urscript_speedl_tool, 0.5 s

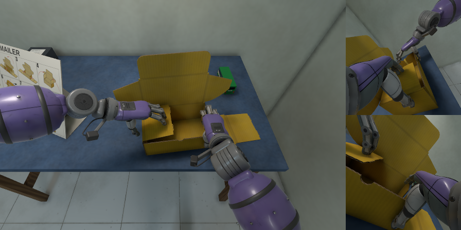R 116 515 339, -1 90 44, -3 -44 90, 96, tips 14 -13 122, 21 109 122, 4 118 119, -12 108 121. L -76 472 318, 29 95 9, -91 30 -30, 83, tips 15 2 125, 21 -96 125, 4 -96 126, -12 -97 121. Base. Head 0 52. Camera 584, 0 79 62, 100 0 0

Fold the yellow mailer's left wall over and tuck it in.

speedl(in_tool([0.000, 0.000, 0.000, 0.00, 0.00, 0.00]), a=5) # right
rq_move(0) # right
set_thumb([0.000, 0.000, 0.000]) # right
set_index([0.000, 0.000, 0.000]) # right
set_middle([0.000, 0.000, 0.000]) # right
set_ring([0.000, 0.000, 0.000]) # right
speedl(in_tool([-0.013, -0.002, 0.005, 0.05, 0.07, 0.25]), a=5) # left
rq_move(32) # left
set_thumb([0.000, 0.000, 0.000]) # left
set_index([0.000, 0.000, 0.000]) # left
set_middle([0.002, -0.002, -0.001]) # left
set_ring([0.000, 0.000, 0.000]) # left
set_base([0.000, 0.000, 0.000])
set_head([0.00, 0.00])
